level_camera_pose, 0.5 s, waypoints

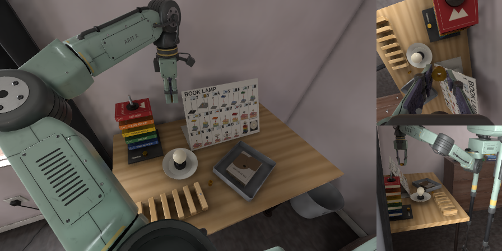R -62 307 482, 1 100 0, -7 0 100, 31. Base. Head -20 44. Camera 621, 0 70 72, 100 0 0
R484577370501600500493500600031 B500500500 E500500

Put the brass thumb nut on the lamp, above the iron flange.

R449568375500600500437500578025
